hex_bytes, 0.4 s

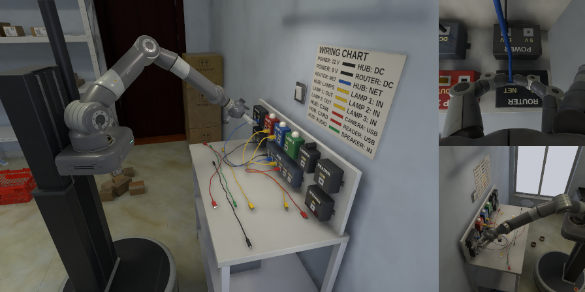R 191 498 1298, 76 62 20, -22 -5 97, 8, tips 0 -19 159, 30 127 155, 0 12 161, -30 126 155. Camera 671, 0 45 89, 100 1 0

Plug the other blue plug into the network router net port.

7EE80D7FA800800800EAD80070C8818008008008009698E1800800800
